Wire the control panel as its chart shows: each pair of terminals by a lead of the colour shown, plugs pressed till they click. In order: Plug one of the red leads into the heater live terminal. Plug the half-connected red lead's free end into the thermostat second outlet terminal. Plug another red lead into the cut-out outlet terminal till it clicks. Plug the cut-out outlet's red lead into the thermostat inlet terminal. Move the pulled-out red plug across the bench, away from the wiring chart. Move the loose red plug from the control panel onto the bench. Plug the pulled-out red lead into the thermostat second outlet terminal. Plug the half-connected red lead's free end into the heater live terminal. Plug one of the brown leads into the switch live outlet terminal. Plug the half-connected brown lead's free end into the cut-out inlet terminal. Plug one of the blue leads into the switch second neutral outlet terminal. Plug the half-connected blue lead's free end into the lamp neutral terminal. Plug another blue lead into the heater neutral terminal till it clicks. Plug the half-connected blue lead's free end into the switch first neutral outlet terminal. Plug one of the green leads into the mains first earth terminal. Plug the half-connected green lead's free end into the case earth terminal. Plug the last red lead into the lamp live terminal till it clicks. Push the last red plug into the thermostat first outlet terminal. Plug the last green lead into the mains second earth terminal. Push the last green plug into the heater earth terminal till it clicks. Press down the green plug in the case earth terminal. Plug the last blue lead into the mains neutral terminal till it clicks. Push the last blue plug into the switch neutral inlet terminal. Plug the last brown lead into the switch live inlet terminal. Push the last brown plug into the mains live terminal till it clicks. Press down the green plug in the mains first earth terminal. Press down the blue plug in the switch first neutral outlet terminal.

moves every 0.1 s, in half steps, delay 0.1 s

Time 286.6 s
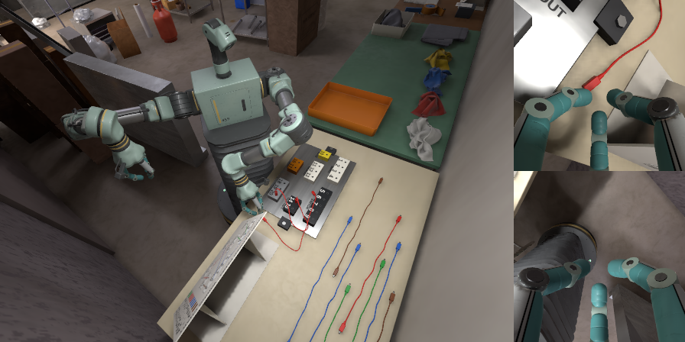C553 R387657370500600500409500541023t500480647i517509646m483509646e333625405 L480725363534583457551445434019t500518647i516491647m485491647e521641399

hold
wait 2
L510502496499502499500
L519508488496502498500
L526516481494502497500
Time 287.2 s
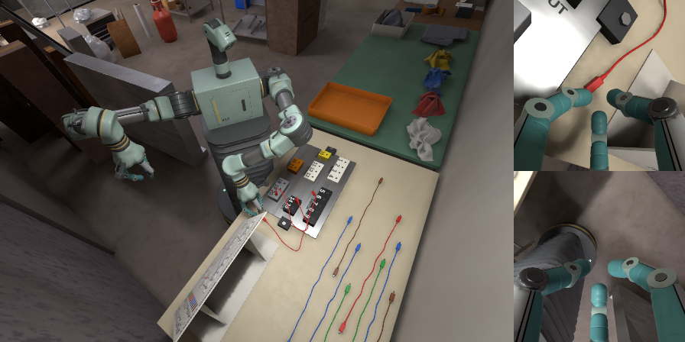C553 R387657370500600500409500541023t500480647i517509646m483509646e333625405 L481727363534583456551445434019t500518647i516491647m485491647e521643399

L528522480494502497500
L520524484
L512524492
L504518499
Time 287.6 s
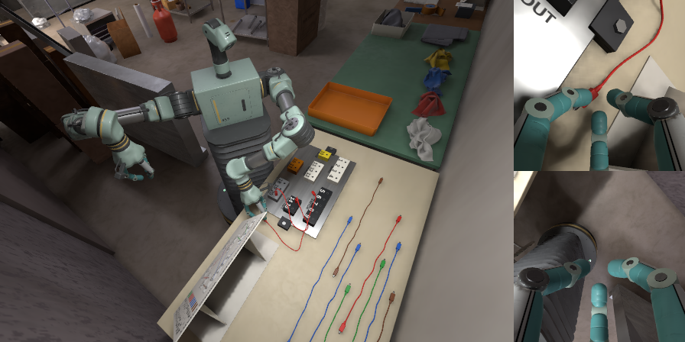C553 R387657370500600500409500541023t500480647i517509646m483509646e333625405 L484730360535582454550442435019t500518647i516491647m485491647e523645399

L501516501
L497516500
L496520498
L496516498
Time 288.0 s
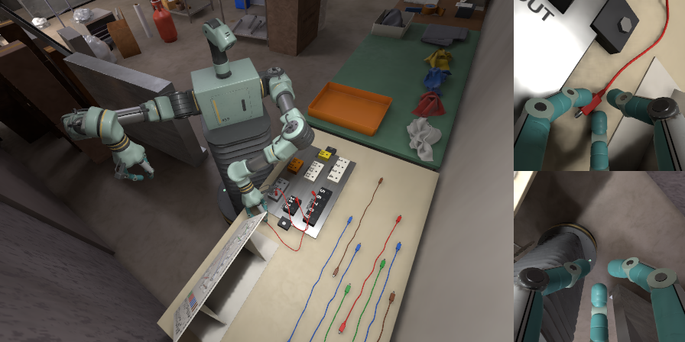C553 R387657370500600500409500541023t500480647i517509646m483509646e333625405 L485734359535582454549442435019t500518647i516491647m485491647e522648398

hold
L501506501m498498501
Li499496500
Li499495501
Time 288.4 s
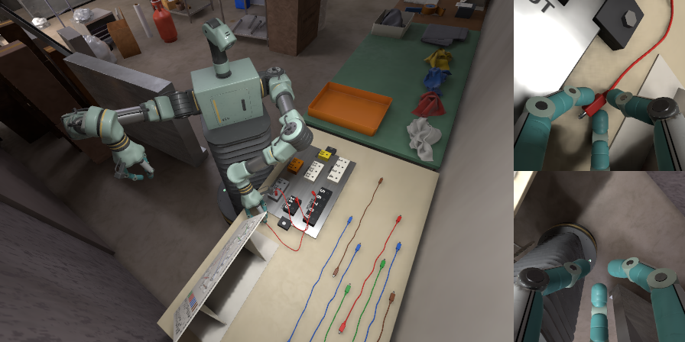C553 R387657370500600500409500541023t500480647i517509646m483509646e333625405 L484735359535581454549442435016t500518647i515495646m487494645e522649398

Li499494501m497496502
hold
L500504500i500493502m496495503
L499504499
L496504496i500492502m495494503
L495504494
Li499491502
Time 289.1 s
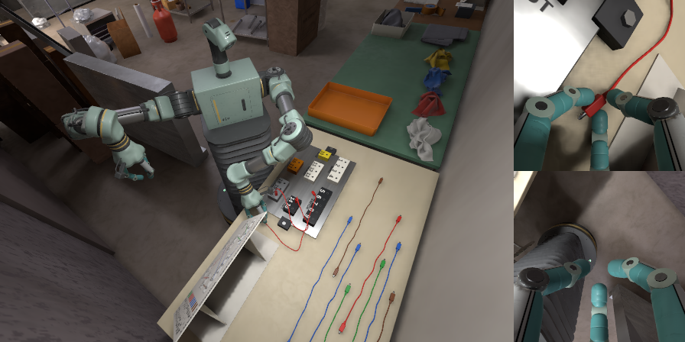C553 R387657370500600500409500541023t500480647i517509646m483509646e333625405 L484735358535581454549442435017t500518647i515494646m487493645e521649398

Lm493494504
Li499490502
Lm492493504
Lm492493504
Li499489502m491493504
Lt500498500i490504499m508505499
Li483507491m515509491
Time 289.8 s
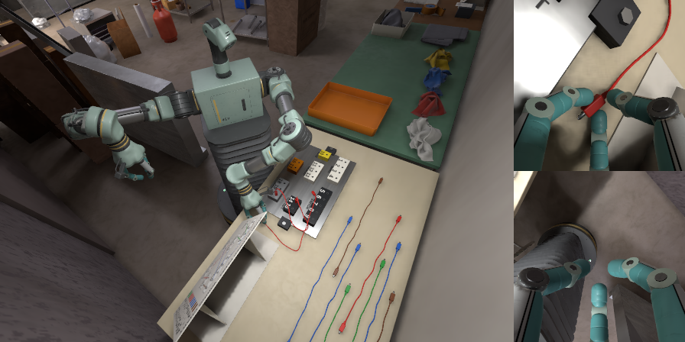C553 R387657370500600500409500541023t500480647i517509646m483509646e333625405 L483734358535581454549442435017t500518647i515493646m487492646e521649398

Li485507492
Li488502493m513503492
L501498501t500498499i489499494m513501493
Lt500496499
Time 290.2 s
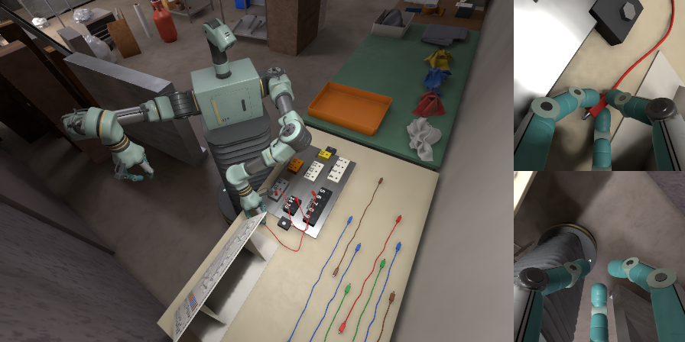C553 R387657370500600500409500541023t500480647i517509646m483509646e333625405 L483736358535582454549442435011t500517647i512498645m489498644e521650398

Lt500495498i488499495
hold
hold
hold
L501482504
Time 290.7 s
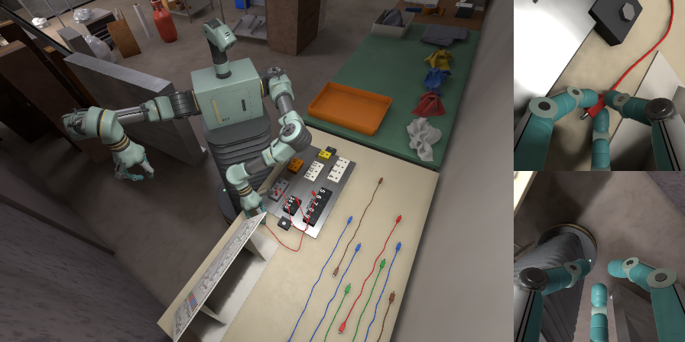C553 R387657370500600500409500541023t500480647i517509646m483509646e333625405 L483735357535581454549442435010t500515646i513497645m490496644e521650398

L502466509
L512450527
L523444552
L536448584t500503501
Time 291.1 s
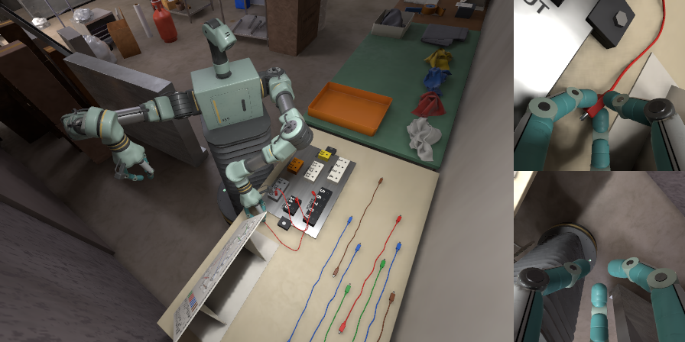C553 R387657370500600500409500541023t500480647i517509646m483509646e333625405 L484730361535582454549442435009t500514646i513496645m490496644e523645399

L544448604500502500500t500505502
L545436605500508500500t500506502
L543416594500514500500t500505502e550418530
L533390562501520499500t500501500
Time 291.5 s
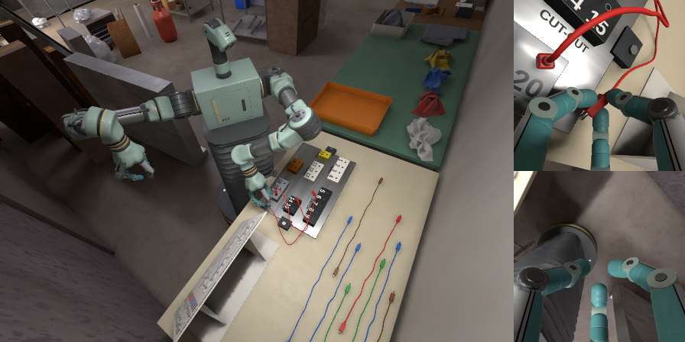C553 R387657370500600500409500541023t500480647i517509646m483509646e333625405 L491720376533581452547442434013t500519648i513496645m490496644e531635402

L526376531501524499500t500497499
L533380486501528499500
L547396451500528500500
L564426419500530500500
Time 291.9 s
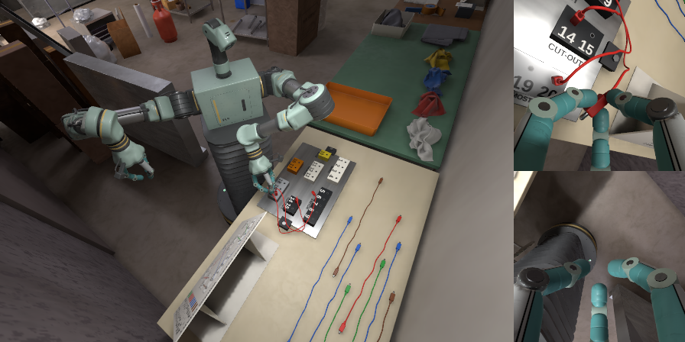C553 R387657370500600500409500541023t500480647i517509646m483509646e333625405 L494704378527582449538442428012t500517647i513496645m490496644e537623408

L576450400500530500500
L582474392500530500500
L587488388500530500500e576528539
L585498386499530501500e564536531
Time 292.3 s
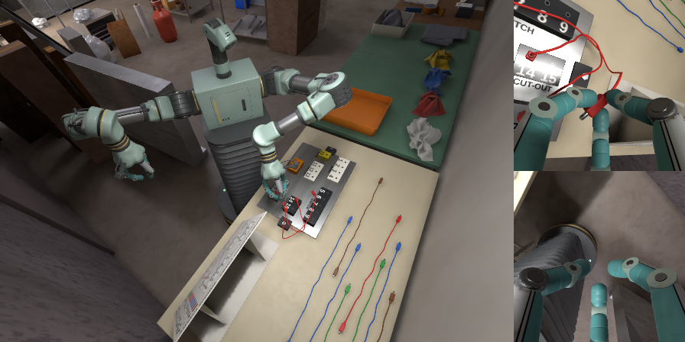C553 R387657370500600500409500541023t500480647i517509646m483509646e333625405 L505697362519582446526443422012t500517647i513496645m490496644e553619417

L584508387497530500500
L581524393497530500500
L576548403497530500500
L560580426497530500500
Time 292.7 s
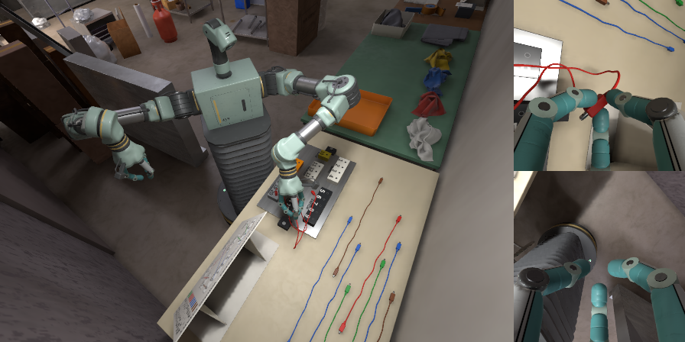C553 R387657370500600500409500541023t500480647i517509646m483509646e333625405 L518699344510582444514443419012t500517647i513496645m490496644e562625421

L540606446499530501500
L525618450499526501500e499592479
L518614440500522500500e480590469
L516592420499516499500e458578457
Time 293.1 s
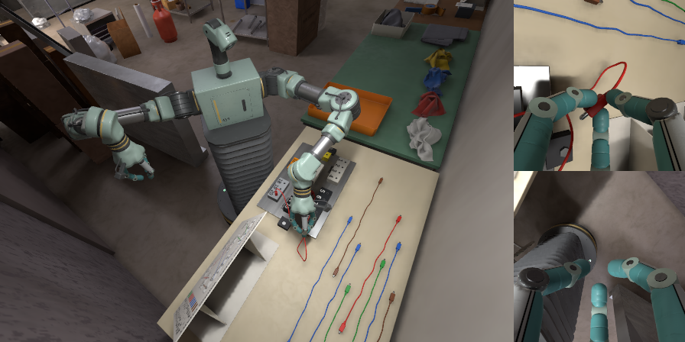C553 R387657370500600500409500541023t500480647i517509646m483509646e333625406 L524715334500582443501443418012t500517647i513496645m490496644e565639420

L517568409
L515542407
L513528417
L511520435
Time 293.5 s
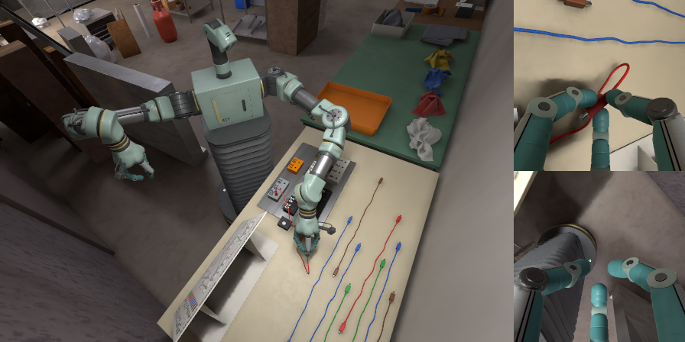C553 R387657370500600500409500541023t500480647i517509646m483509646e333625406 L527726320498582443496443418012t500517647i513496645m490496644e558650413

L509514454
L505516473
L503518489
L500522497
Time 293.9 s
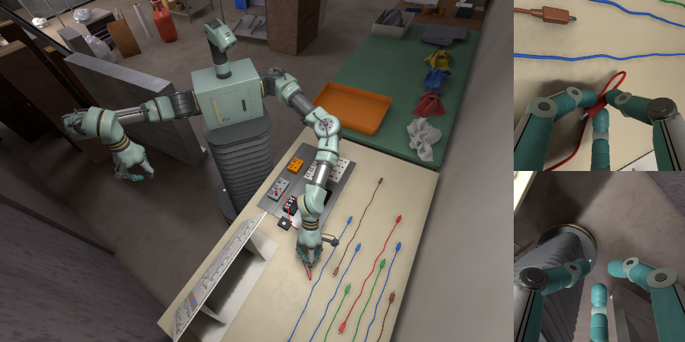C553 R387657370500600500409500541023t500480647i517509646m483509646e333625406 L528729312498582443496443418012t500517647i513496645m490496644e551656409

L501522501
L503522503t500497499
L501522504t500496499
Lt500495498
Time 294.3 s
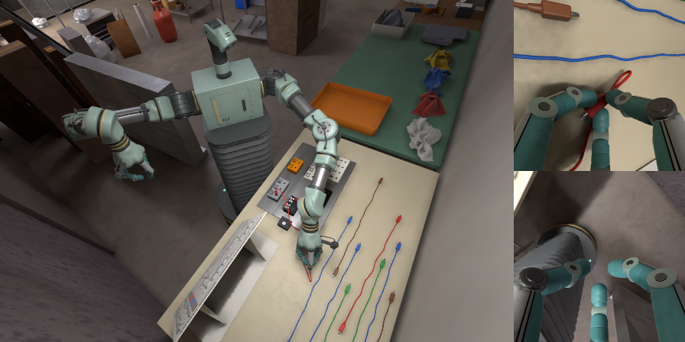C553 R387657370500600500409500541023t500480647i517509646m483509646e333625406 L528733311498582443496442418011t500517647i513496645m490496644e550659408

L500506503t500494497
Lt500494497
Lt500494497
hold
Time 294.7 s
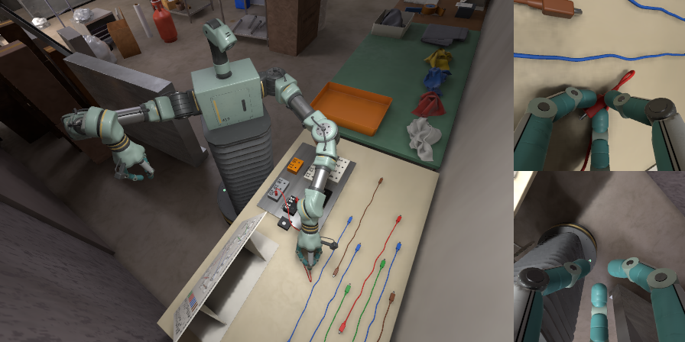C553 R387657370500600500409500541023t500480647i517509646m483509646e333625406 L528735311498582442496442418010t500515646i513495645m490495644e550660408

hold
hold
L500498506
hold
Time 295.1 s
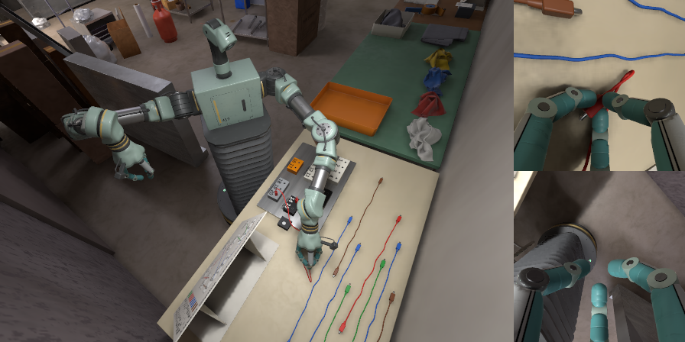C553 R387657370500600500409500541023t500480647i517509646m483509646e333625406 L528735311498582442496442418009t500512645i513495645m490495644e550660408

hold
hold
Lt500512500i506496500m495497499
Lt500510498i507496499m493496499
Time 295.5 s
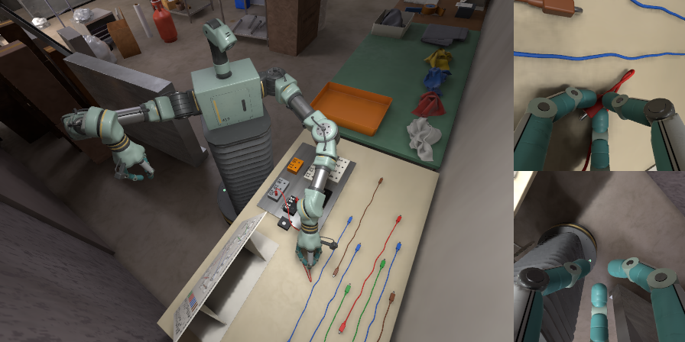C553 R387657370500600500409500541023t500480647i517509646m483509646e333625406 L528735311498582442496442418009t500512645i513495645m490495644e550660408

Lt500510497i507496499m493496499
Lt500508499i507496498m493496498
Lt500503502i509495499m493496500
Lt500500503i509495501m495497501
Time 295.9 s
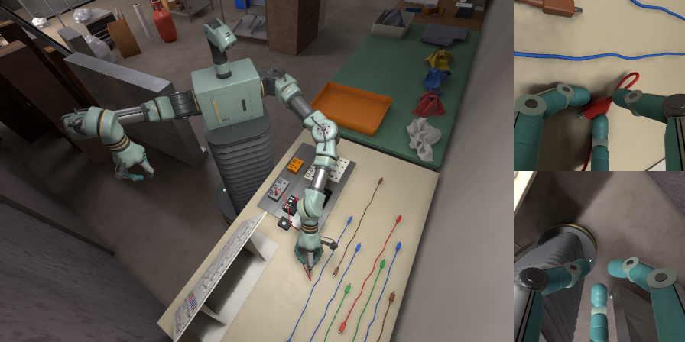C553 R387657370500600500409500541023t500480647i517509646m483509646e333625406 L528735311498582442496442418029t500525643i520491643m482491642e550660408

Li503498503
Li496501502m499499501
Lt500499500i492503502
Li491502502
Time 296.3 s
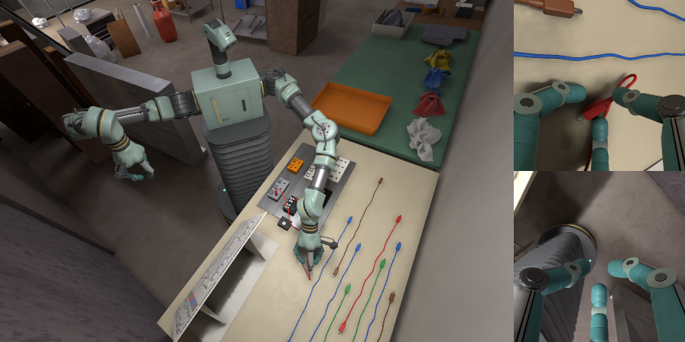C553 R387657370500600500409500541023t500480647i517509646m483509646e333625406 L528734311498582442496442418032t500524645i523490645m479489643e550660408

Li491502502
Li495499501m500500501
Li500496501
Li507494499
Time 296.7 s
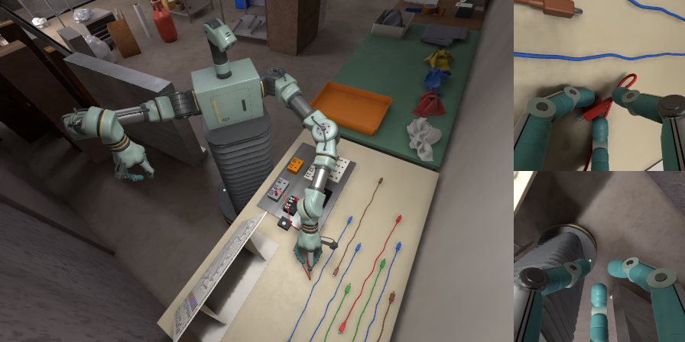C553 R387657370500600500409500541023t500480647i517509646m483509646e333625406 L528734311498582442496442418026t500524645i514493646m479489643e550660408

L500490506t500498501i503497500m502500503
L501474510i502498501m499498503
L501454518t500498501m500499503
L503438530t500497501m503501501
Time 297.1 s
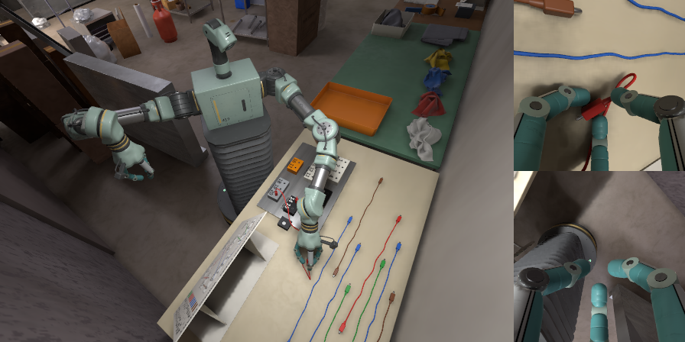C553 R387657370500600500409500541023t500480647i517509646m483509646e333625406 L528732312498582443496442418028t500522646i517490646m479488646e551658409

L503436538t500496499i494503498m506503498
L503444538t500485493i481511490m519511490
L502460528t500499500i501500500m501501500
L502476517t500504502
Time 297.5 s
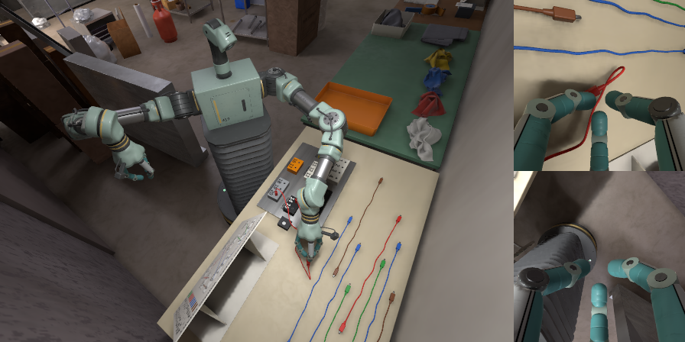C553 R387657370500600500409500541023t500480647i517509646m483509646e333625406 L528724317498582442496442419005t500512643i507496642m490494642e556652411

L500488508
Lt500503501i505497502
hold
hold
L501484504
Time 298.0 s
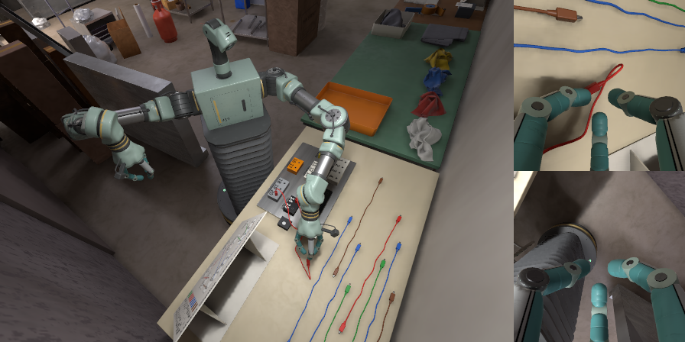C553 R387657370500600500409500541023t500480647i517509646m483509646e333625406 L528722318498582442496442418022t500519646i517491646m483491646e557649413

L501468504
L501446504
L501430501
L501418501
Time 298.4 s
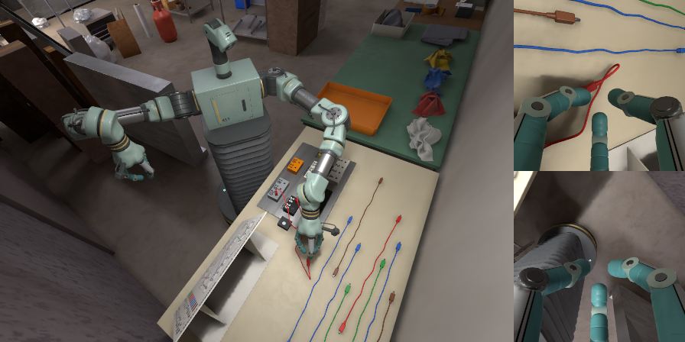C553 R387657370500600500409500541023t500480647i517509646m483509646e333625406 L528717318498582442496442418022t500519646i517491646m483491646e558646413

L500412503
L501416504
L501424504e496458504
L501440504e494466503
